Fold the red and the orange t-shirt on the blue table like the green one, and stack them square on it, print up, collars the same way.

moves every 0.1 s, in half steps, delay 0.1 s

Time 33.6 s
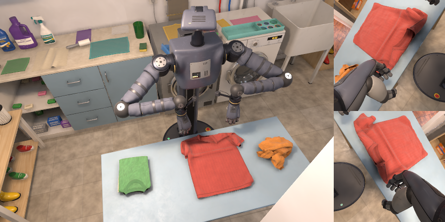C548 R509777461474589536552545427034t515523624i521571625m504571625r487571622l472573609e428726455 L580777476508590543517456588034t515477624i521429625m504428625r487429622l472427609e657728502

R535514452493480496500t500502500i500498500 L486512437492518502500t500499500i500501500m500501500
R534516454493482496500t501508498i500496499m500497499r500496500l500495500 L487516441493518504500t501491498i500504499m500503499r500504500l500504500
R531516461494484493500t500501501i500497500m500496500 L487516448492518502500t500500501i500501501m500502501l500503500
R528516466494484493500t500502500i500498500m500499500r500497500 L488518452490516502500t500499501i500503501m500504501r500504500l500503500
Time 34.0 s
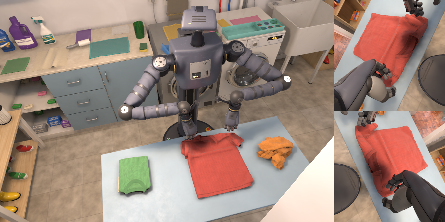C548 R517781451473592529563539433023t516530623i521567625m504568625r487566622l472567609e433728452 L577781463513592538529460587024t516470623i521432625m504431625r487434622l472432609e654730497

R525520469492486494500t500510497i499494499m500497499l500498500 L487520456491514504500t499500501i500503500m500504500
R524522471492488494500t499503500i500496500m500495500r500497500l500497500 L488522460491512504500t500497500i500506500m500505500r500503500l500503500
R520522474494490493500m500496500 L491522463491510504500t500498500i500502500m500501500
R519522479494490493500t500498502i500498501m500496501r500497500l501497500 L490522468491510504500t501491497i500505498m500502499r500502500l500503500
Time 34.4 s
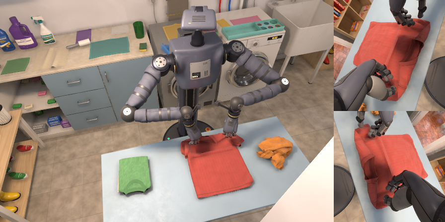C548 R521785445474594523570534437014t515534623i521563625m504564625r487563622l472565609e435730451 L575785455514594531538466586019t515470624i521436625m504436625r487437622l472435609e652731495

R516526483494490491500t501500500i500499500m500499500 L488526470491510504500t500498500i500502500m500502500r500502500
R515530486494490491500t501509498i500495499m500497499r500497500l500498500 L489530472491508504500t500494498i500505499m500503499r500503500l500502500
R513536486492492492500t500501500i500499500m500499500 L489534474489508505500t499502502i500500501m500502501r500502500
R514538488491494490500t500506498i500496499m500498499l500499500 L490536476489508505500t499499501i500502500m500504500l500502500e495512503
